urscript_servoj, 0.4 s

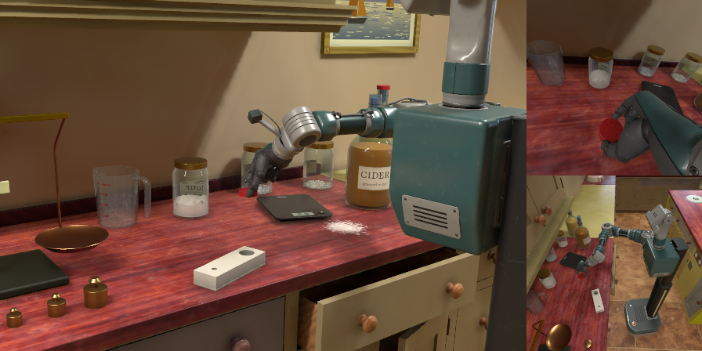R joints 85 35 -88 112 41 -86 124, 587 -19 1063, 27 35 -90, 80 -60 1, 26, tips 15 19 124, 15 73 125, 6 45 62, -10 42 56, -22 42 51. Torso joints 751. Base. Camera -440 976 1452, 68 -69 -24, -71 -71 3
servoj([1.4880, 0.6027, -1.5360, 1.9591, 0.7197, -1.5094, 2.1658])
rq_move(187)
set_thumb([0.015, 0.019, 0.124])
set_index([0.015, 0.073, 0.125])
set_middle([0.006, 0.045, 0.062])
set_ring([-0.010, 0.042, 0.056])
set_little([-0.022, 0.042, 0.051])
set_torso([0.751])
set_base([0.000, 0.000, 0.0000])

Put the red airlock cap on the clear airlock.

servoj([1.5513, 0.8378, -1.4775, 2.0527, 0.8269, -1.5234, 2.0921])
rq_move(227)
set_thumb([0.016, 0.034, 0.121])
set_index([0.016, 0.057, 0.122])
set_middle([0.006, 0.045, 0.063])
set_ring([-0.011, 0.042, 0.057])
set_little([-0.021, 0.041, 0.052])
set_torso([0.750])
set_base([0.000, 0.000, -0.0001])
